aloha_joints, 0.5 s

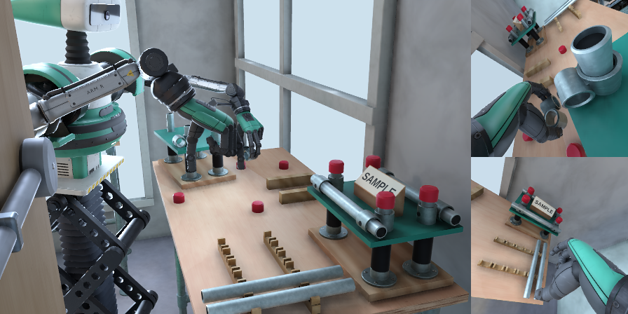R joints 65 86 -41 117 84 -74 21, 458 -347 283, 0 0 -100, 99 16 0, 55, tips 15 -1 124, 15 94 126, 6 44 75, -10 40 67, -21 39 59. L joints 32 85 -39 105 108 -52 -45, 441 341 88, 1 0 -100, -60 80 0, 64, tips 15 -8 125, 23 -87 125, 6 -87 125, -10 -41 57, -21 -41 53. Torso joints 294. Base. Camera 611 -1148 566, -14 94 -32, 99 13 -3
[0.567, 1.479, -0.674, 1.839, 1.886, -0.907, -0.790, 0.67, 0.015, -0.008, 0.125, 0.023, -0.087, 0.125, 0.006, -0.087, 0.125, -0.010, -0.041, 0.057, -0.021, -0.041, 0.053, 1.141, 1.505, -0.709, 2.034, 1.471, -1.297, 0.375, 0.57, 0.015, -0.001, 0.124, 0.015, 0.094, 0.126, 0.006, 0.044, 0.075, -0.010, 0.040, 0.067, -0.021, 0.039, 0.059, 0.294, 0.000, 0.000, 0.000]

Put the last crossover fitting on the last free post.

[0.679, 1.622, -0.540, 1.893, 2.109, -1.169, -0.880, 0.52, 0.019, -0.052, 0.113, 0.022, -0.062, 0.122, 0.006, -0.065, 0.121, -0.010, -0.042, 0.056, -0.021, -0.041, 0.051, 1.141, 1.508, -0.709, 2.036, 1.472, -1.294, 0.374, 0.57, 0.015, 0.000, 0.125, 0.015, 0.094, 0.126, 0.006, 0.044, 0.075, -0.010, 0.040, 0.067, -0.021, 0.039, 0.059, 0.294, 0.000, 0.000, 0.000]
